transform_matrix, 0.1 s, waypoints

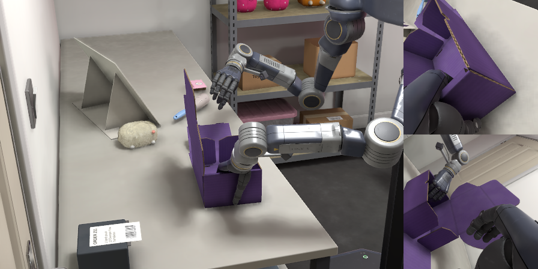R 497 -230 150, 58 35 -73, 21 80 56, 53, tips 15 12 124, 21 80 125, 4 81 125, -12 84 122, -27 78 109. L 592 128 21, 18 4 -98, 17 98 7, 6, tips 14 -37 124, 21 -58 125, 4 -58 125, -13 -57 122, -28 -66 109. Base. Camera 1058 1324 792, -27 -87 -41, -95 31 -3
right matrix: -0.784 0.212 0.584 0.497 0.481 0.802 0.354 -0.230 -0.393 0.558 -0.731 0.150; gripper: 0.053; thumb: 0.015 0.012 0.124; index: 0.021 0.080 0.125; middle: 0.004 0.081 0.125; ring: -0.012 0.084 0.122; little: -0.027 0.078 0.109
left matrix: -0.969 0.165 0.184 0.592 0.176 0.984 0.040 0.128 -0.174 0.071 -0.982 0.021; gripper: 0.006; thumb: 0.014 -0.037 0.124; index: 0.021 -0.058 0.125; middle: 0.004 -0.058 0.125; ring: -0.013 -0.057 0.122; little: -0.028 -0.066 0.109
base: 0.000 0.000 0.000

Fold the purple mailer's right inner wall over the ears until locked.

right matrix: -0.806 0.180 0.563 0.491 0.467 0.779 0.420 -0.251 -0.363 0.601 -0.712 0.141; gripper: 0.034; thumb: 0.015 0.023 0.124; index: 0.021 0.069 0.125; middle: 0.004 0.069 0.125; ring: -0.012 0.071 0.122; little: -0.027 0.074 0.109
left matrix: -0.970 0.165 0.179 0.592 0.176 0.983 0.045 0.130 -0.168 0.075 -0.983 0.017; gripper: 0.000; thumb: 0.015 -0.042 0.123; index: 0.021 -0.057 0.124; middle: 0.004 -0.055 0.124; ring: -0.013 -0.056 0.120
base: 0.000 0.001 0.000
